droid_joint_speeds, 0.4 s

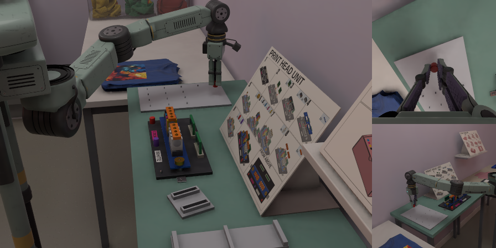R joints -55 101 87 56 83 99 32, 817 289 67, 1 1 -100, -56 -83 -1, 16. Torso joints 620. Base. Camera 182 -994 644, 33 82 -47, 93 -38 -1

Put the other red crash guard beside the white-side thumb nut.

[-0.64, 0.03, -0.17, 1.22, -0.17, -0.04, -0.63, 0.92, 0.000, 0.000, 0.000, 0.000]
